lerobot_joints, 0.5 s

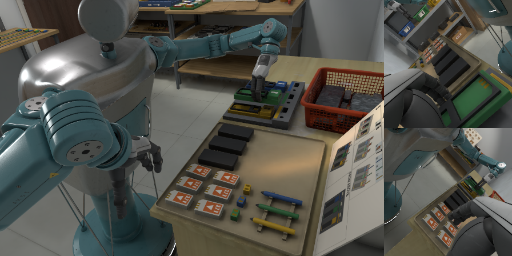R joints 98 69 -44 104 127 -103 -49, 449 -311 951, 0 0 -100, -11 99 0, 96, tips 15 -12 123, 21 106 124, 4 106 125. L joints 78 66 -40 95 113 -95 -63, 509 335 835, 0 -1 -100, 4 100 0, 52, tips 15 -12 125, 21 -79 125, 4 -79 125. Torso joints 102. Base. Camera 734 -608 1317, -40 74 -54, 90 42 -9
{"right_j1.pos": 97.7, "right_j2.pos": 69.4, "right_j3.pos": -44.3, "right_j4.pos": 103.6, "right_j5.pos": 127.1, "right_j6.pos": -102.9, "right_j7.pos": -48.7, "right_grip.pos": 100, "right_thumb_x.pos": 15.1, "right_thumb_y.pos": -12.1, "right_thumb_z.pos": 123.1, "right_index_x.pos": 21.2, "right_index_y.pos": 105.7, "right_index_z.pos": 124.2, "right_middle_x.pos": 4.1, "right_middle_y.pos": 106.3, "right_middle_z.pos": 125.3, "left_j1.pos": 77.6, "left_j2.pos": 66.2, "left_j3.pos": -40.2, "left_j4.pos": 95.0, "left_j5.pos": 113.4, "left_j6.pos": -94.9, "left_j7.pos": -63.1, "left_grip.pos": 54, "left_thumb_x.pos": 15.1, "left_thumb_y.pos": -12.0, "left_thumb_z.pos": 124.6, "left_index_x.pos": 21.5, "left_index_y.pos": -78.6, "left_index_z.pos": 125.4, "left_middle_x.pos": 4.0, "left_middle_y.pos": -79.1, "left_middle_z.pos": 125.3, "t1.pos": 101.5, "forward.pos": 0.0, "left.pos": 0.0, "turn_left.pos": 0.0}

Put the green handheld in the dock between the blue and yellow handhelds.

{"right_j1.pos": 97.6, "right_j2.pos": 69.4, "right_j3.pos": -44.4, "right_j4.pos": 103.5, "right_j5.pos": 127.0, "right_j6.pos": -102.8, "right_j7.pos": -48.8, "right_grip.pos": 100, "right_thumb_x.pos": 15.0, "right_thumb_y.pos": -12.0, "right_thumb_z.pos": 123.1, "right_index_x.pos": 21.2, "right_index_y.pos": 105.6, "right_index_z.pos": 124.3, "right_middle_x.pos": 4.0, "right_middle_y.pos": 106.3, "right_middle_z.pos": 125.3, "left_j1.pos": 71.9, "left_j2.pos": 72.8, "left_j3.pos": -39.2, "left_j4.pos": 84.2, "left_j5.pos": 114.9, "left_j6.pos": -97.8, "left_j7.pos": -79.5, "left_grip.pos": 38, "left_thumb_x.pos": 17.4, "left_thumb_y.pos": -45.5, "left_thumb_z.pos": 117.2, "left_index_x.pos": 20.8, "left_index_y.pos": -57.6, "left_index_z.pos": 121.3, "left_middle_x.pos": 4.1, "left_middle_y.pos": -66.8, "left_middle_z.pos": 122.1, "t1.pos": 101.9, "forward.pos": 0.0, "left.pos": -0.2, "turn_left.pos": 0.0}
